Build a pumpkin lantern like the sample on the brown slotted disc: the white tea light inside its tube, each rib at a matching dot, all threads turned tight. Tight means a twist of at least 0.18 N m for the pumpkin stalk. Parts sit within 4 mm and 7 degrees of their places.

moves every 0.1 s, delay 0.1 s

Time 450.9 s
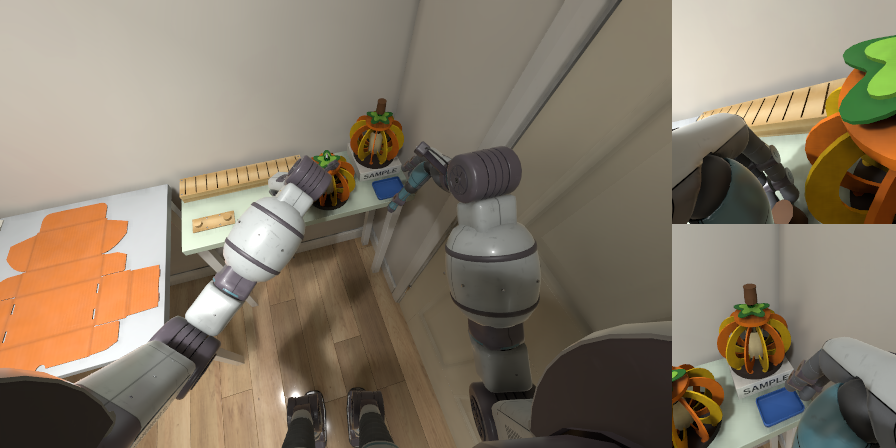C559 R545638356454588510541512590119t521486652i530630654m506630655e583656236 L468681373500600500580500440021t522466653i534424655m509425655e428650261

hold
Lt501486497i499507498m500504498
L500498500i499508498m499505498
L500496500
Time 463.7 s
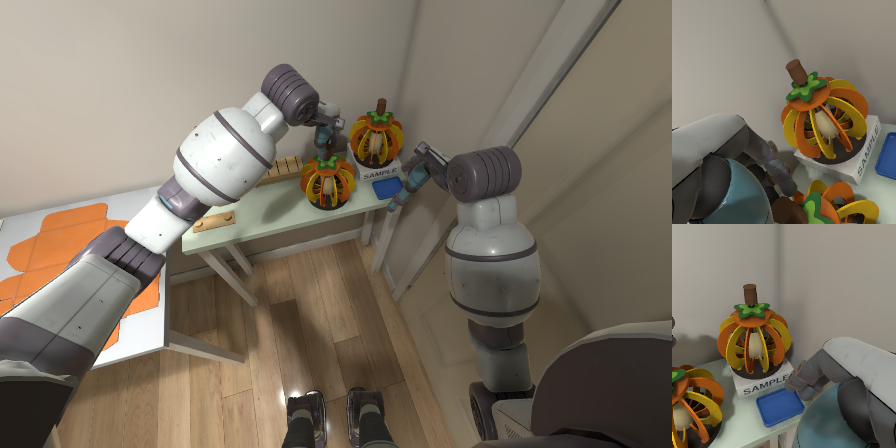C559 R546638356454588510541512590119t521486652i530630654m506630655e583656236 L498638390500600499476499403031t522468654i534417655m509416655e405620295

L501500500501455502500t500494500i499505500m500505500
L501499500501464502500m500506500
L501500500501479502500t500494500i500505500m500506500
L500501500500492502500t500500499i500505500m500506500
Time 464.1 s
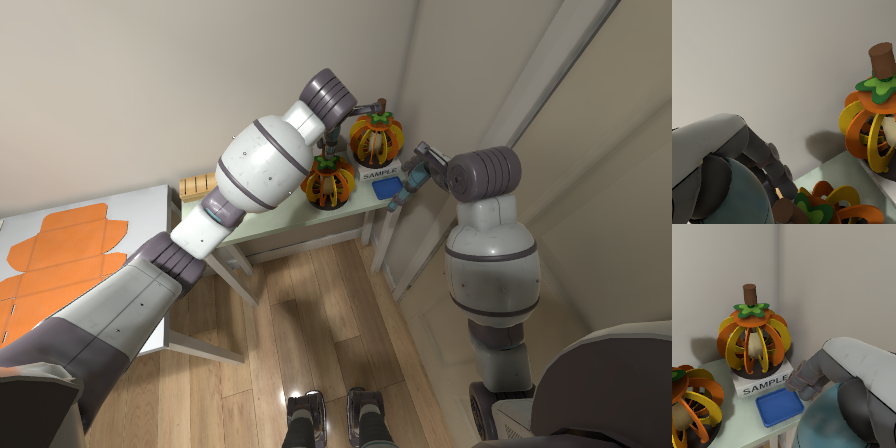C559 R545638356454588510541512590119t521486652i530630654m506630655e583656236 L498638390501600500534500406022t522464654i533421655m509421655e422627296

Li500505500m500501500
Lt500495499i500501500m500502499
Lt501486497i499503498m499505497
Lt501483496i499504498m499506497
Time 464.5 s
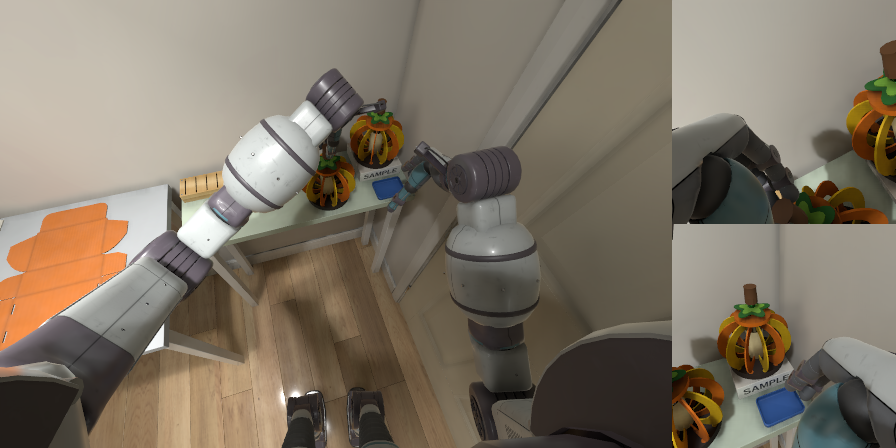C559 R546638356454588510541512590119t521486652i530630654m506630655e583656236 L498638390500600500536500407020t522464653i534423655m509423655e425627297

L500502499500503500500t501485496i499505498
L499504500500508500500i499506498
L499505500500519500500t501487497m500506498
L499505500499530500500t501485496i499507498m500507497e466492495
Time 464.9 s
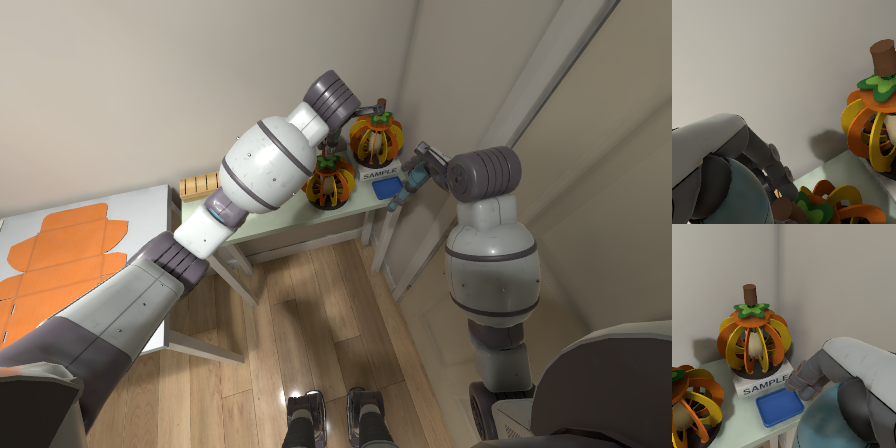C559 R545638356454588510541512590119t521486652i530630654m506630655e583656236 L498638390499600500529501404017t522461653i533423654m508424654e423627296

L499505500499540500500t501483495i499508498m500508497
L499505501499546499500t501482495i499509498
L499504500499549498500
L499504500499549498500m500508497
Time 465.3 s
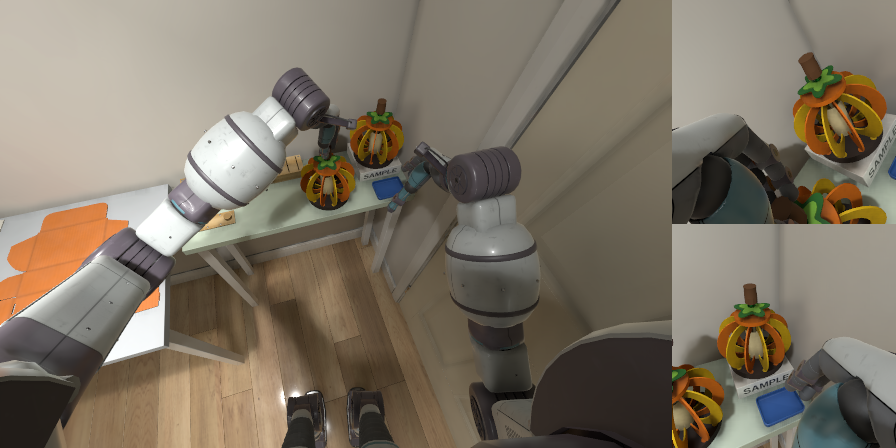C559 R546638356454588510541512590119t521486652i530630654m506630655e583656236 L498639390498600500471500404017t522461653i534423654m509424654e409622296

L499504501499549499500i498509497
L499504501499548499500
L499504501499547498500
L499504501498546498500
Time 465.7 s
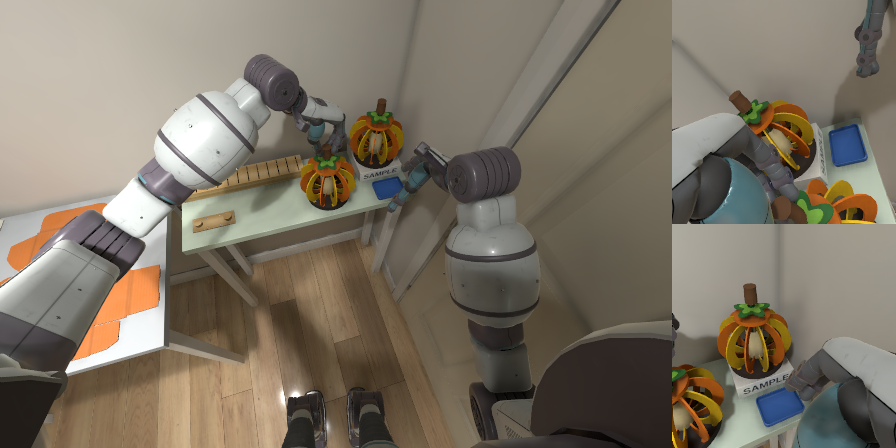C559 R545638356454588510541512590119t521486652i530630654m506630655e583656236 L497639390498600502417499445017t522461653i534423654m509424654e398612299

L500504501498542499500
L500504501499535500500t501484495i499508497m500508497
L500503501499524500500t500493498i499504499m500503499
L500503500499513500500t499500500i500499500m500499500
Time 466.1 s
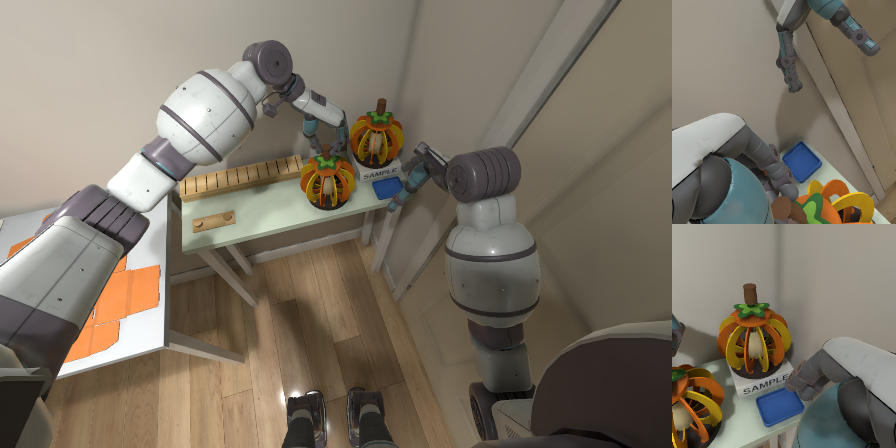C559 R545638356454588510541512590119t521486652i530630654m506630655e583656236 L497639391499600502400499497017t522461653i534423654m509424654e402605307

L500503500499506500500t500501500
Li500499500m500499500
Lt500501500i500499500m500499500
Lt500501500i500498500m500498500
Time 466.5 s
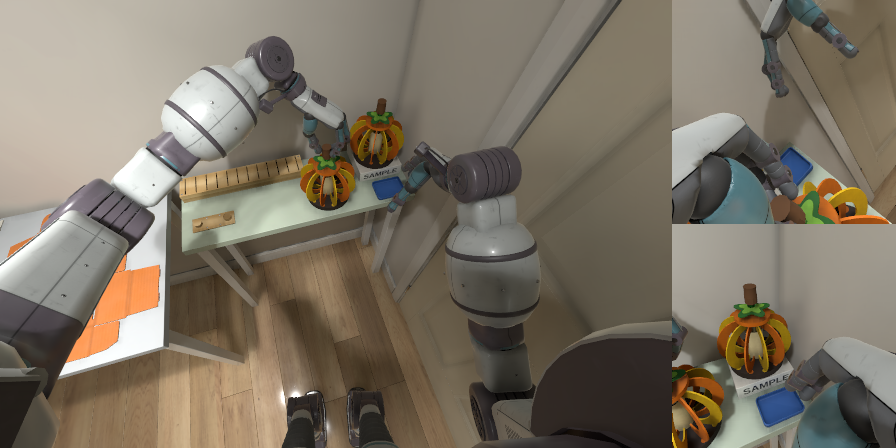C559 R545638356454588510541512590119t521486652i530630654m506630655e583656236 L497639390499600501400499505021t522463653i534421655m509422654e404604309

Lt500505500i500495500m500495500
Lt500505500m500494500
Lm500496500
L500500500m500499500
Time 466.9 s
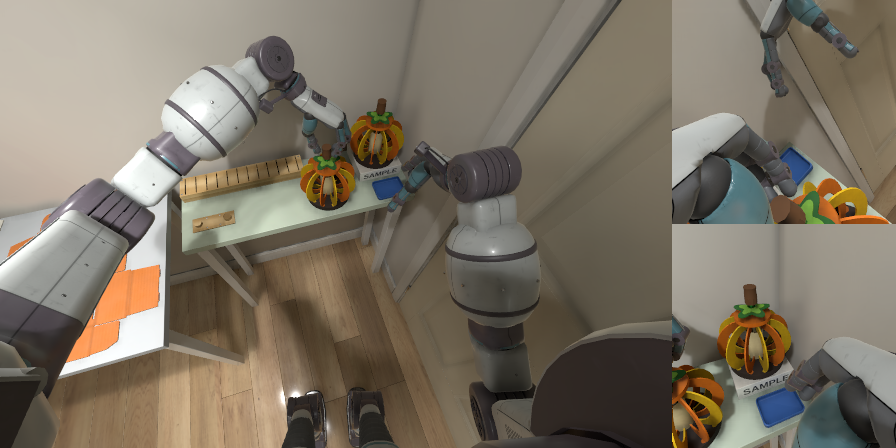C559 R545638356454588510541512590119t521486652i530630654m506630655e583656236 L497639390499600501400499505030t522467653i534417655m509416654e404604309

hold
L500500500500497500500
L500498500500484500500
L500497499500470499500
L500497498500459499500e490526473
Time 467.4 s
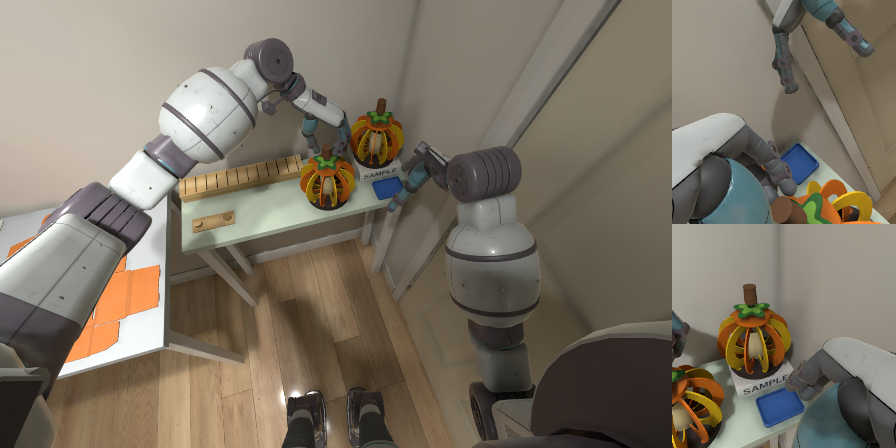C559 R545638356454588510541512590119t521486652i530630654m506630655e583656235 L497639390499600500400499490031t522468653i534416655m509416654e403605307

L500499498501453500500e498532471
L501501499501451500500
L501500500501451500500
L501501500501450500500
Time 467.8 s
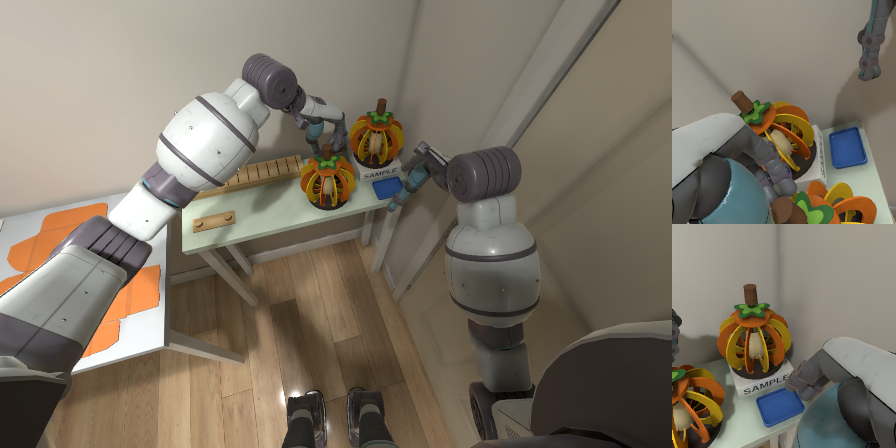C559 R545638356454588510541512590119t521486652i530630654m506630655e583656236 L497638390500600500428500431031t522468653i534416655m509416654e401615298

L501500500501449501500
L501500500501448501500
L502500500501448501500t500499500i500501500
L502500500501454502500t500495500i500505500m500504500
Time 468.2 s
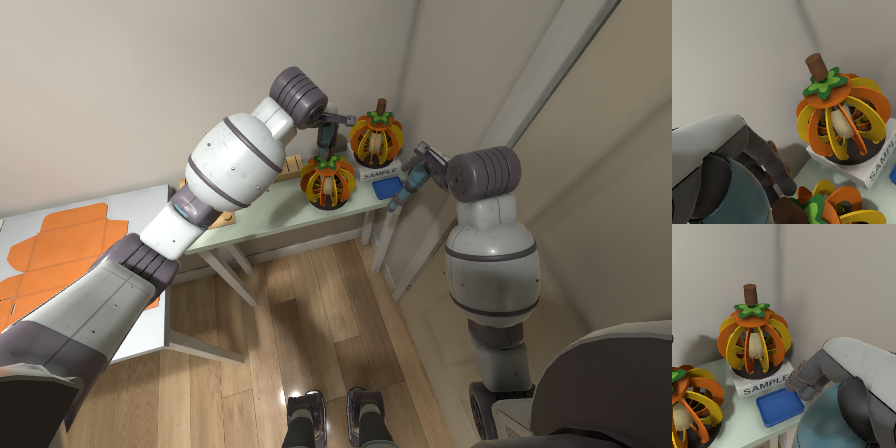C559 R546638356454588510541512590119t521486652i530630654m506630655e583656236 L498638390501600500492500400031t522468653i534416655m509416654e411624294

L501500500501463502500
L500500500500478502500t500495500i500505500m500504500
L499501500500491502500t499496500i500505500m500504500
L499500500t499496500i500505500m500504500
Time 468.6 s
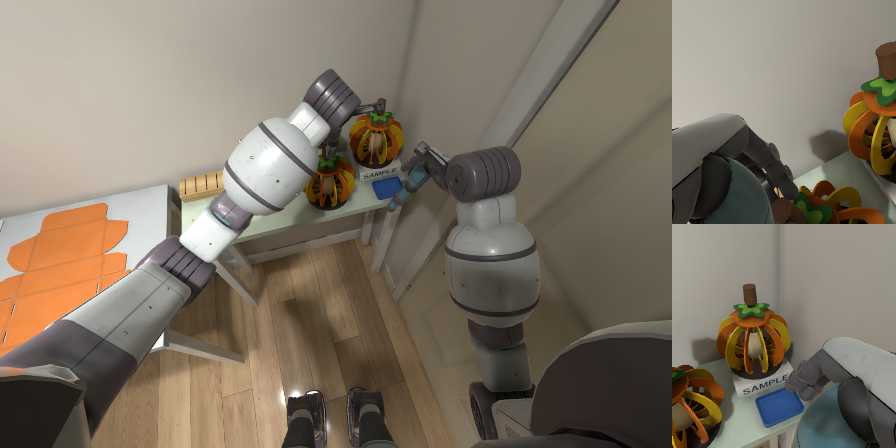C559 R545638356454588510541512590119t521486652i530630654m506630655e582656236 L498638390501600500536500407022t522463653i534421655m509420654e426629295

Lt499501500i500501500m500504500
Lt500497499i499502499m500501500
L500502500500503500500t501489497i499506498m500503498
L500504499500507500500t502482495i498509497m500506497
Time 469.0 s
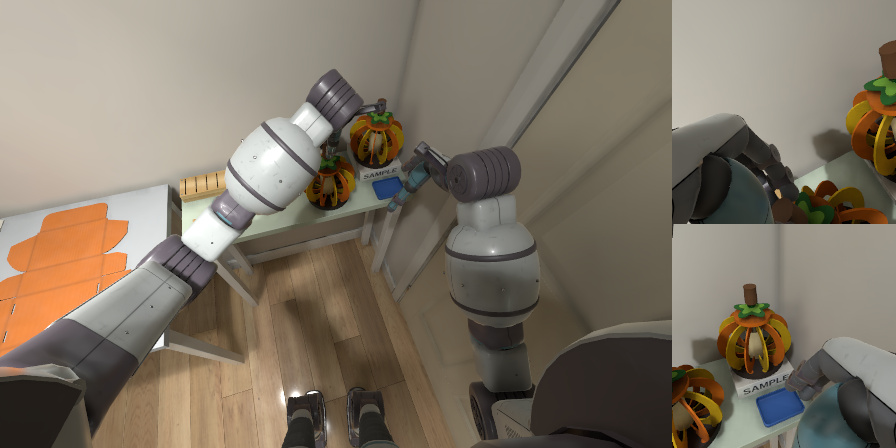C559 R545638356454588510541512590119t521486652i530630654m506630655e583656236 L498638390500600500536500407020t522463653i534423655m509423655e427629295

L499505499500518500500t501485496i499507498m500505498
L499505500499529500500t501484496i499508498m500506498
L499505500499539499500t501483495i499509497
L499505500499546499500t502482495m500507497e455484497
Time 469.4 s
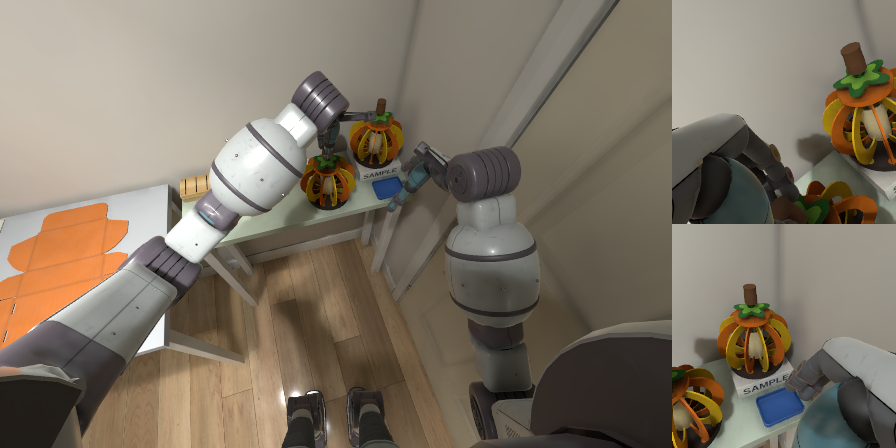C559 R545638356454588510541512590119t521486652i530630654m506630655e583656236 L498639391499600500506500400017t522461653i534424655m509423654e420628294

L499504500500549499500i498509497
L499504501499549499500
L499504501499549498500
L499504501499549498500
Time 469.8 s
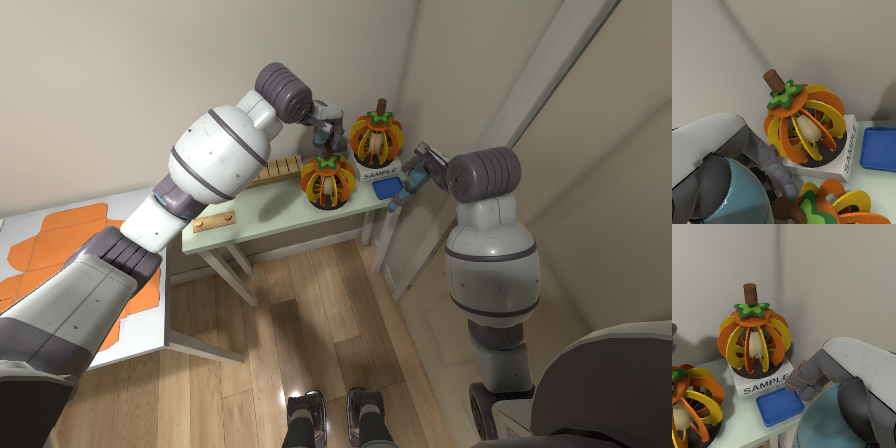C559 R546638356454588510541512590119t521486652i530630654m506630655e583656236 L498639390498600501441500419017t522461653i534424654m509423653e404620295

L499504501499549498500
L500504501499549499500
L500504501499543499500
L500503501499535499500t501485496i498508498m499506498
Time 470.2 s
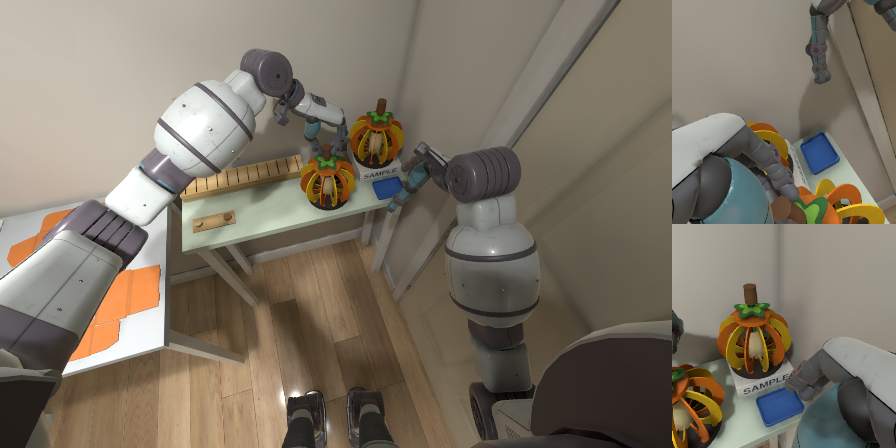C559 R546638356454588510541511590119t521486652i530630654m506630655e583656236 L498639391499600502403500476017t522461653i534424654m509423653e400610302

L500503501499523499500t500494498i499503499m500502499
L501503501499512500500t499500500i500500499m500499500
L501503500499505500500t500501500i500499500
L500502500m500499500
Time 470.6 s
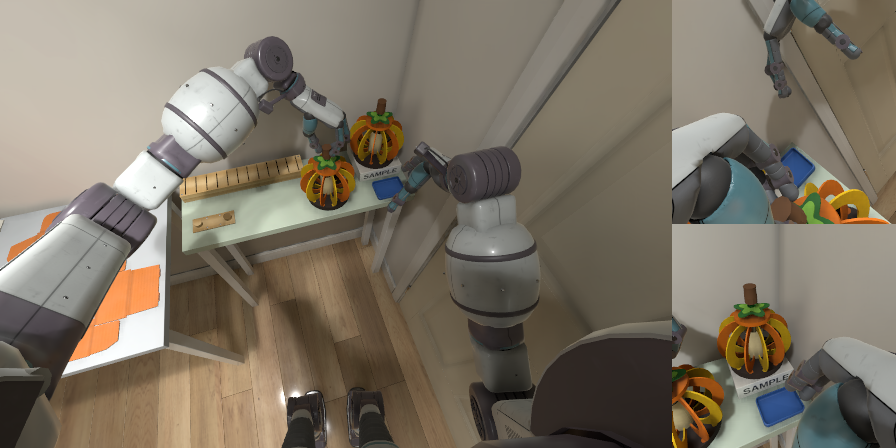C559 R545638356454588510541512590119t521486652i530630654m506630655e583656236 L498639391500600501400500504019t522463653i534423654m509422653e405605308

Lt500500499i500499500m500499500
Lt500502500i500498500m500497500
Lt500505500i500494500m500494500
Li500494500
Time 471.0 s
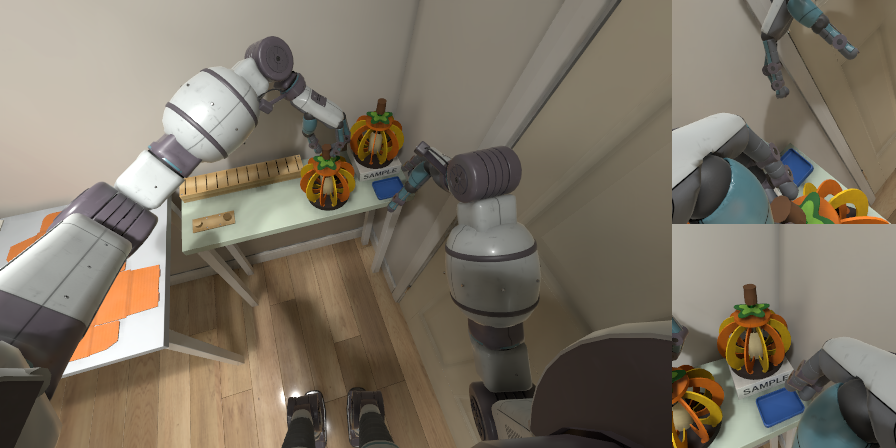C559 R545638356454588510541512590119t521486652i530630654m506630655e583656236 L497639390500600501400500505023t522464653i534421654m509420653e405605308

Lt500503500i500496500m500497501
Lm500500501
L500500500500497500500
L500499500500484501500
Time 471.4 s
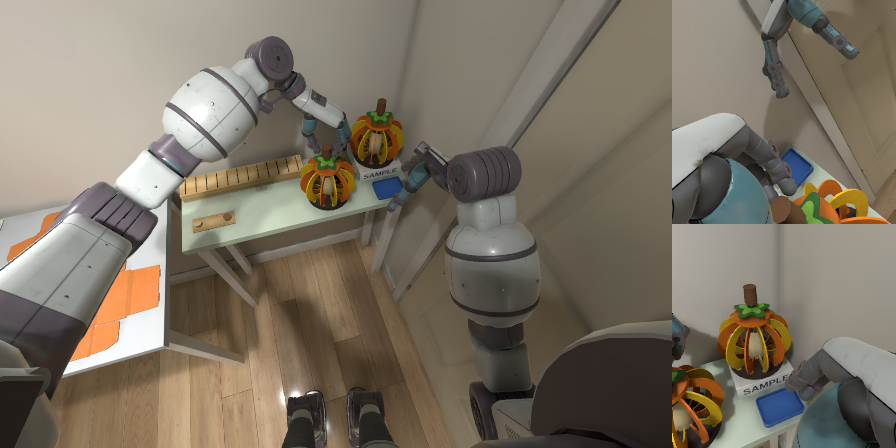C559 R545638356454588510541512590119t521486652i530630654m506630655e583656236 L498639390500600501400500505031t522468653i534416654m509416654e405605308

L500497499500470501500
L500498499501460500500
L499499499501455500500
L500500499501454500500e496521478
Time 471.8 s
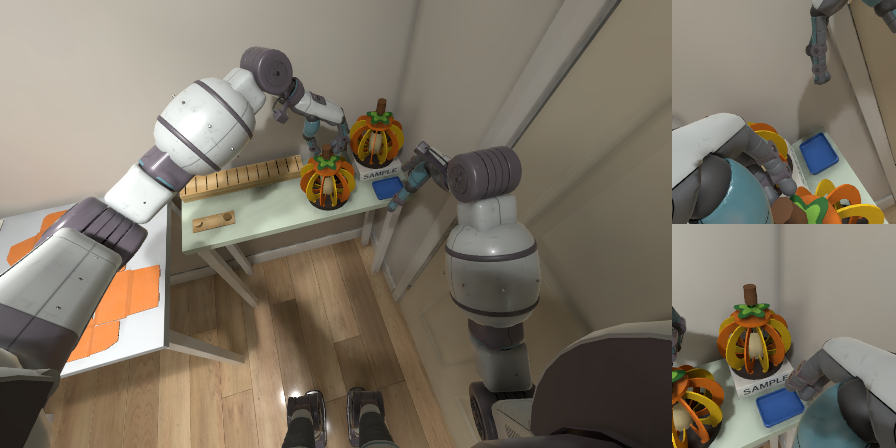C559 R546638356454588510541512590119t521486652i530630654m506630655e583656236 L498639390499600500408499461031t522468653i534416654m509417654e400609303

L501499500501453500500
L502500500501452500500
L501501500501450500500
L501500500502448501500
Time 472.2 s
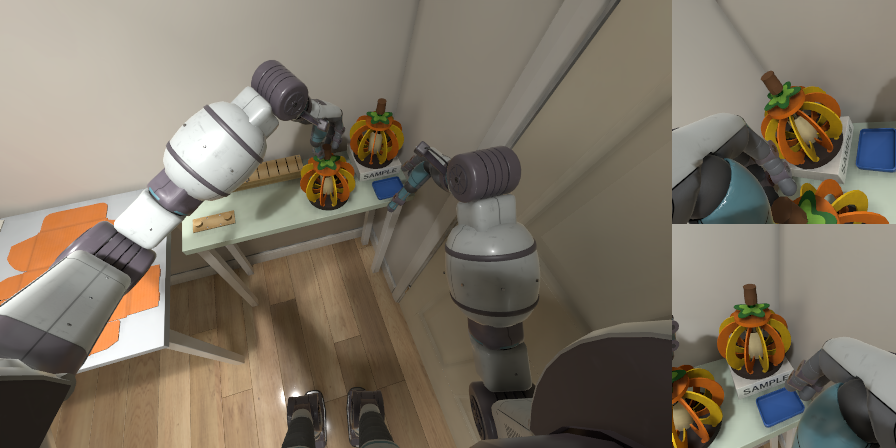C559 R545638356454588510541512590119t521486652i530630654m506630655e583656236 L497639390500600499453499412031t522468653i534416654m509417654e402617296

L501499500501448501500
L502499500501453501500t500497500i500503500m500504500
L501500500501461502500t500495500i500505500m500505500
L501501499501474502500m500505500
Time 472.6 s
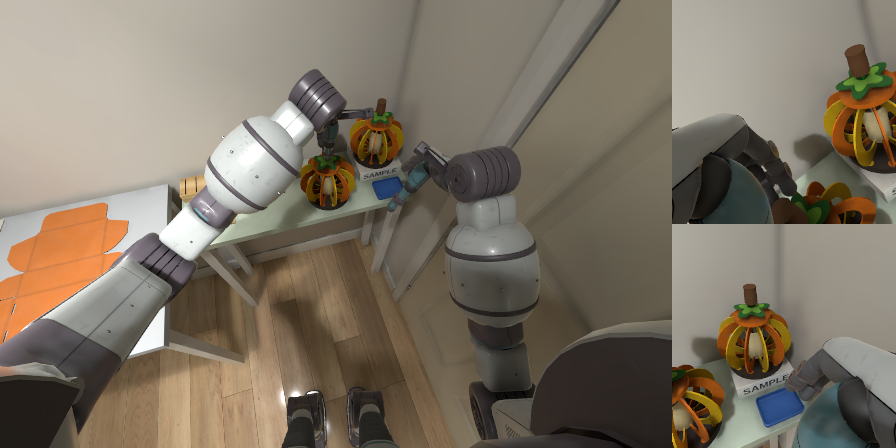C559 R545638356454588510541512590119t521486652i530630654m506630655e583656236 L498638390501600500521500402028t522467653i534417655m509418654e417626295

L500500500500488502500t500496500i500505500m500505500
Lt500497500i500505500m500502500
Lt500501500i500505500m500500499
Lt500499500i499501500m500501500
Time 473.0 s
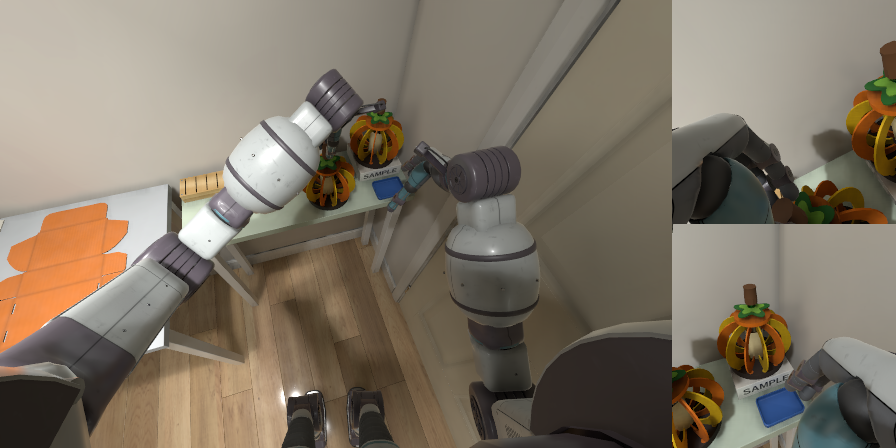C559 R546638356454588510541512590119t521486652i530630654m506630655e583656236 L498638390500600500536500407020t522464653i534423655m509422655e425628296

L500502499500503500500t500492498i499503499m500505499
L500505499500507500500t501486496i498505498m500508498
L499505499500516500500t501489497i499505498m500506498e480497497
L499505500500527500500t501488497i499506498m500506497e469493496
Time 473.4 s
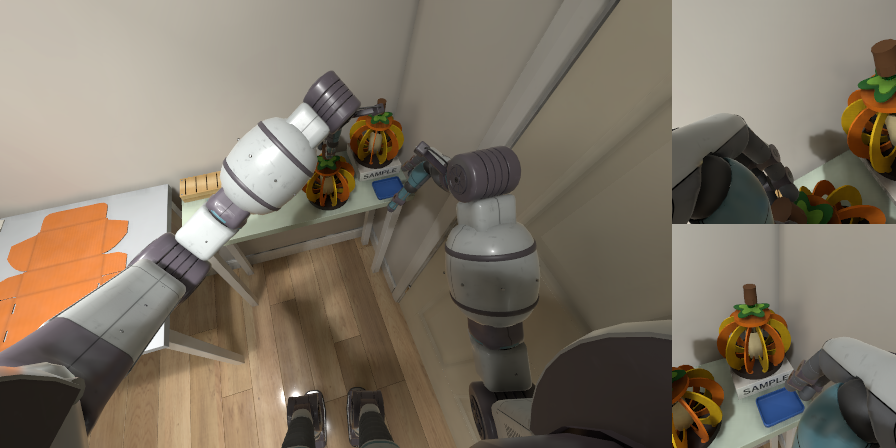C559 R545638356454588510541512590119t521486652i530630654m506630655e583656236 L498639390499600501530501405018t522462653i534423655m509424654e424628296

L499505500499537500500t500487497i499507498m500507497e461490495
L499504500499544499500t500485496i499508498e458485496
L499504500499548499500t500483495i499509497m499508497
L499504500499549499500
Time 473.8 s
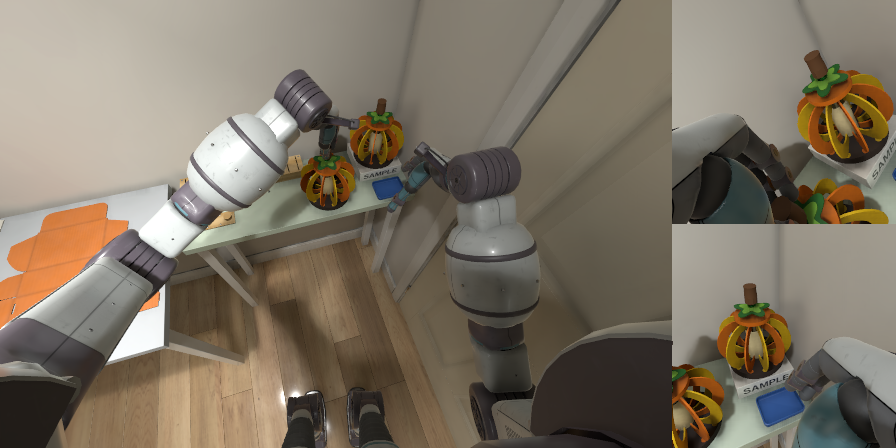C559 R546638356454588510541512590119t521486652i530630654m506630655e583656236 L498639390498600501476500403017t522461653i534424654m509424654e410623295

L499504500499549499500
L499504501499548498500i498508498
L499503501499547498500
L499503501499546499500
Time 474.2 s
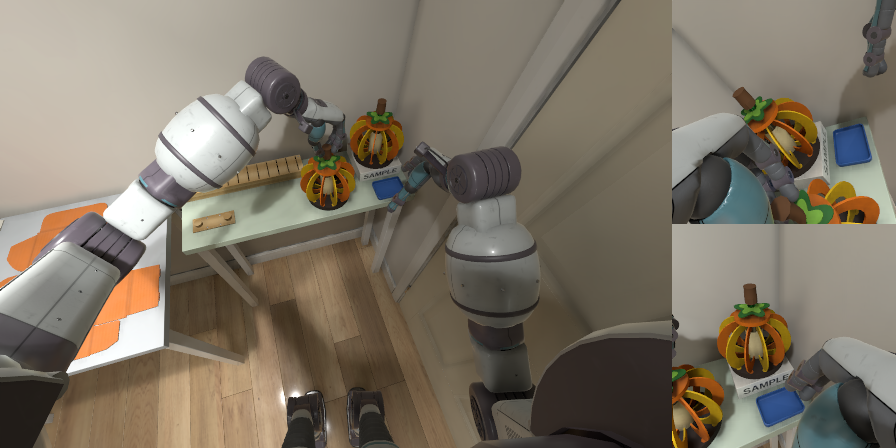C559 R546638356454588510541512590119t521486652i530630654m506630655e583656236 L498639390498600502419500441016t522461653i534424654m508424654e398613298

L500503501499543499500
L500503501498537499500
L500503501498528500500t500491498i499504499m500504499
L500502501499517500500t500499500i500501500m500501500
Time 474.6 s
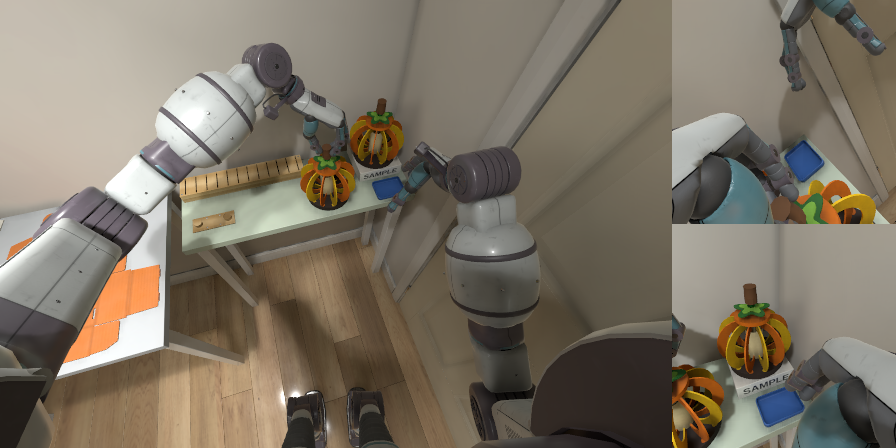C559 R545638356454588510541512590119t521486652i530630654m506630655e583656236 L498639390500600501400500494017t522461653i534424654m508424654e401606306

L500502500499508500500t500501500i500499500m500499500
hold
Lt500500499i500499500m500499500
Lt500501500i500499500m500499500
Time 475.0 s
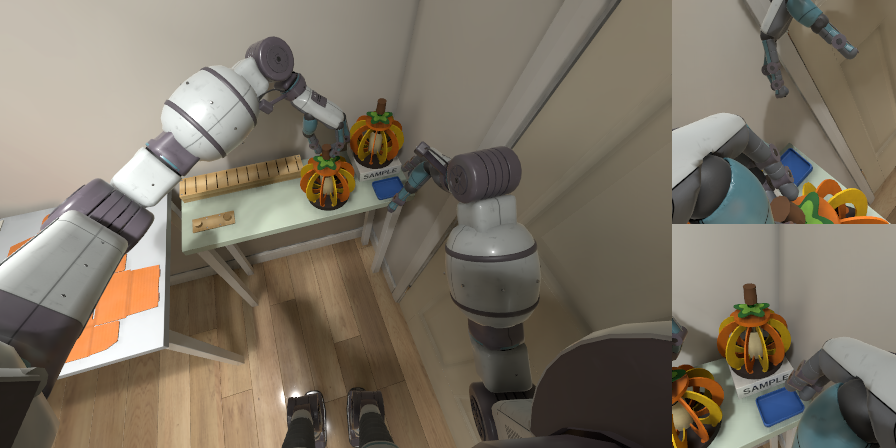C559 R545638356454588510541512590119t521486652i530630654m506630655e583656236 L497640390500600501400500505020t522463653i534422655m508422654e404604309

Lt500504500i500495500m500495500
Lt500504500
Lt500502500
Lt500501500i500498500m500498500
Lm501499500
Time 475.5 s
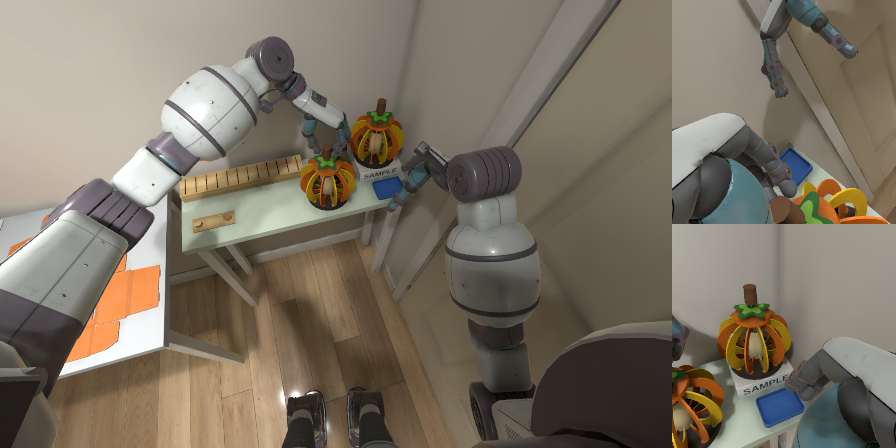C559 R545638356454588510541512590119t521486652i530630654m506630655e583656236 L497639390500600500400500505029t522467653i534417655m508417654e404604309

hold
L500499500501490500500
L500497500501475500500
L500497500500463500500
L499498499500457499500
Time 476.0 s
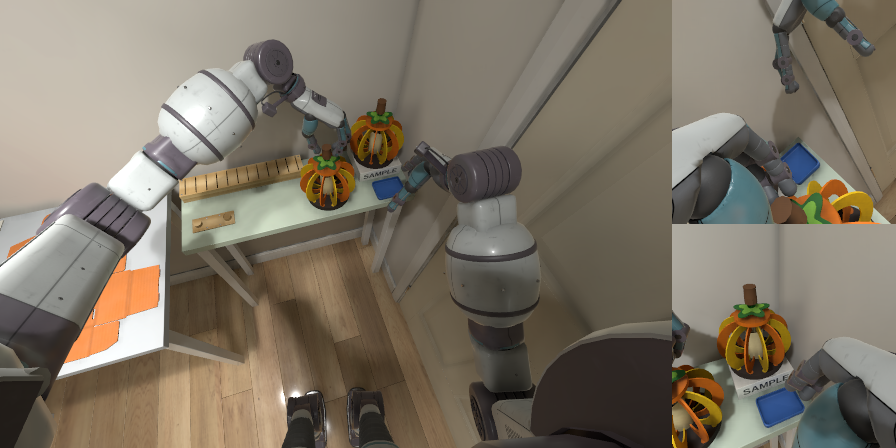C559 R545638356454588510541512590119t521486652i530630654m506630655e583656235 L498639390499600501401499489030t522467653i534417655m509417654e401605306

L500499499501454499500
L500500499501453500500e499522480
L502500499501452500500
L502501500501450500500
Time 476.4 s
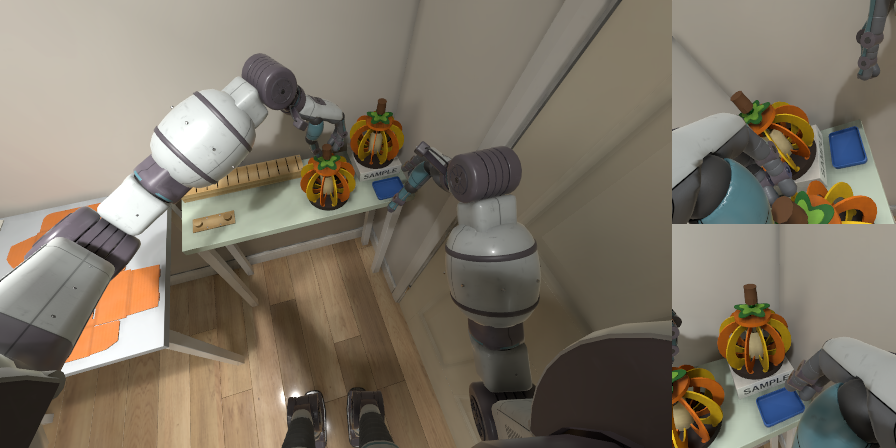C559 R546638356454588510541512590119t521486652i530630654m506630655e583656236 L497638390500600500427500432030t522467653i534417655m509417654e398612298

L501501500501449501500
L501500500501448501500
L501500500501450501500t500499501i500503500m500502501
L501500500501458501500t500496501i500505500m500504501
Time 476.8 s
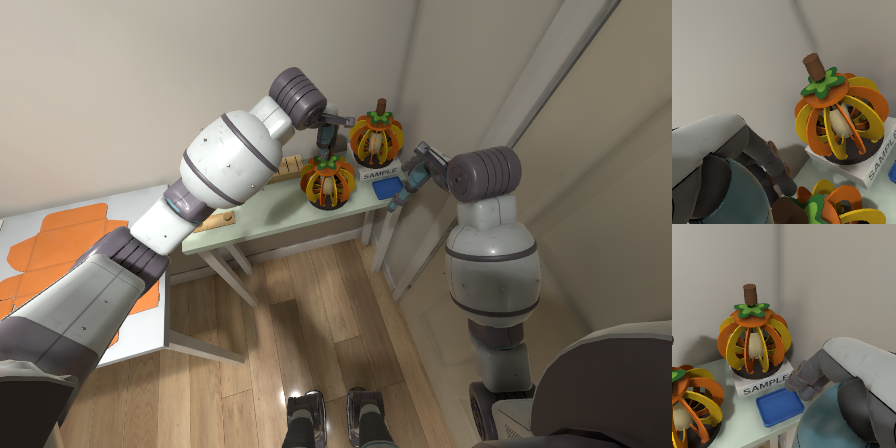C559 R546638356454588510541512590119t521486652i530630654m506630655e583656236 L498638390501600500490500400030t522467653i534416655m509417654e409622295

L501500500501469502500i500505500m500505500
L500500500500483502500t499494500i500506500m500506500
Lt499497500i500506500m500506500
Lt500499500i500506500m500500499
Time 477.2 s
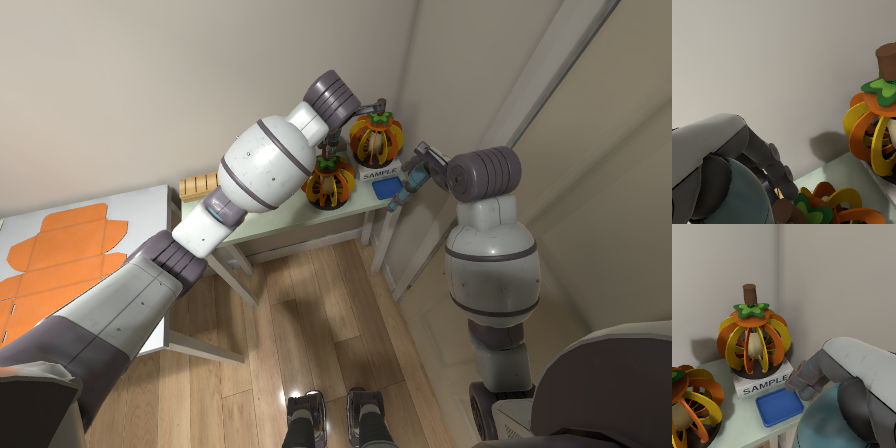C559 R545638356454588510541512590119t521486652i530630654m506630655e583656236 L498638390501600501535501407021t522464654i534422655m509421655e423626297

Lt500493498i499502499m500502498
L500502499500501501500t501485496i499504498m499505497
L500504499500505500500t501480494i498507497m499508497
L500505500500511500500t501485496i499507498m500506499e485497497
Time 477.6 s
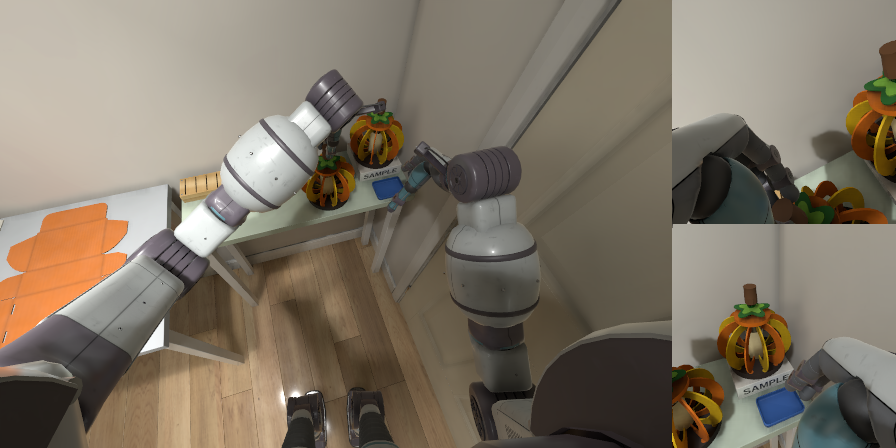C559 R545638356454588510541512590119t521486652i530630654m506630655e583656236 L498638390500600501536501407018t522462654i534424655m509423654e423626297

L499505500500523500500t501484495i499508497m500507498e473493496
L499505501499534500500t502482495i498509497m500508498e463490494
L499505501499543500500t502481494i498509497m500508497e458486494
L499505501499548499500e457481496
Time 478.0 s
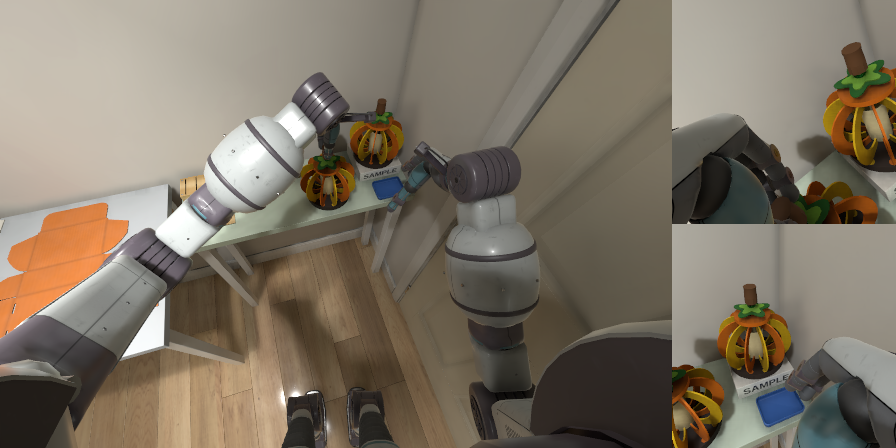C559 R545638356454588510541512590119t521486652i530630654m506630655e583656236 L498639391499600501506501400017t522461653i534424654m509424654e414624297

L499505501499550499500
L499505501499550499500
L499505501499549498500
L499505501499547498500
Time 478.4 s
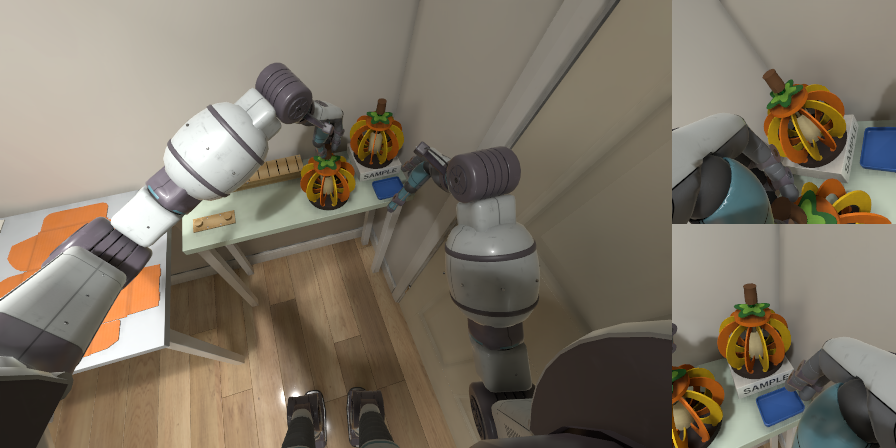C559 R546638356454588510541512590119t521486652i530630654m506630655e583656236 L498639391498600501441500420017t522461653i534424654m509424654e399614298

L499504501499546499500
L499504501499545499500
L500504501499541499500
L500504501499535500500t501484496i499508498m500507498
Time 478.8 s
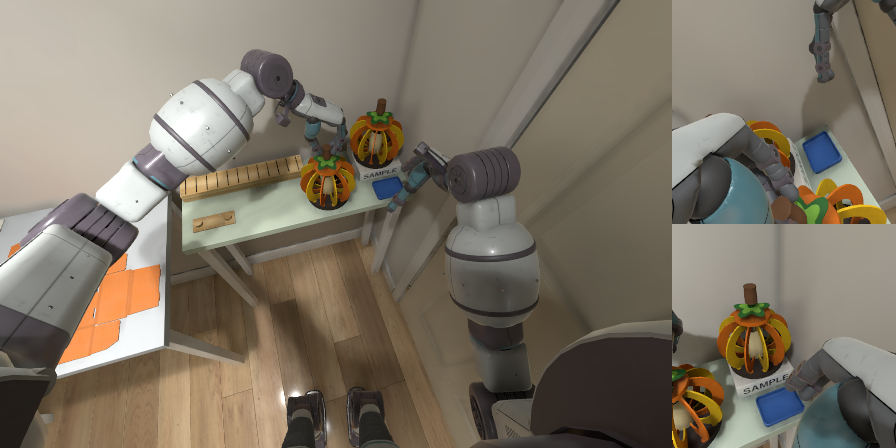C559 R545638356454588510541512590119t521486652i530630654m506630655e583656236 L498639391499600502404500473017t522461653i534424654m509424654e398605304

L500504501499524500500t500493498i499503499m500503499
L500503501499512500500t500501500i499500500m499500500
L500503500499505500500i500499500m500499500
Li500499500
